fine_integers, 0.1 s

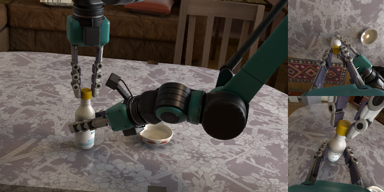R 760 139 61, 86 13 -50, 15 -99 0, 45. L 759 139 151, 0 0 -100, -49 -87 0, 26. Camera 137 710 538, 56 -71 -43, -75 -65 9
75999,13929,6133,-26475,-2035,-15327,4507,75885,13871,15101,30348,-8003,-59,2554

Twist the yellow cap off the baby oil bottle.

75851,13803,6729,-26478,-2029,-15312,3932,76134,13892,17197,30356,-8006,-49,1587
